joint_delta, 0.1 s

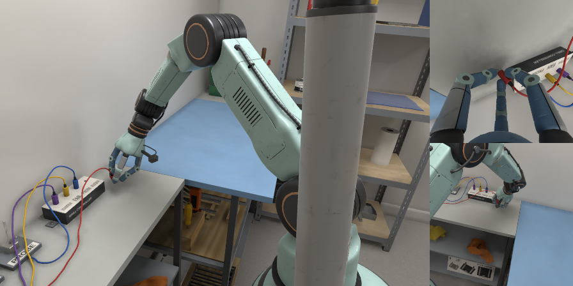R joints 15 37 89 40 46 -107, 569 -49 46, 21 38 -90, 39 81 44, 16, tips 0 -17 147, 14 8 149, -13 7 149. Torso joints 258. Base. Camera -88 482 556, 46 -78 -42, -84 -54 7

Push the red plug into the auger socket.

R509508507554506471485t500500500i495500498m505500498 B500500500
